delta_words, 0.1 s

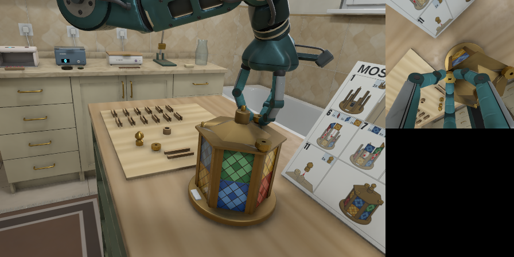R 144 166 479, 0 100 1, -72 1 -69, 17, tips 0 -17 151, 14 8 151, -15 9 151. Base. Camera 324, 3 39 92, 100 -7 0

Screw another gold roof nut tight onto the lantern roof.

R right 1 near 1 cw 9 close 15t500524486i472483478m528483479 B500500500
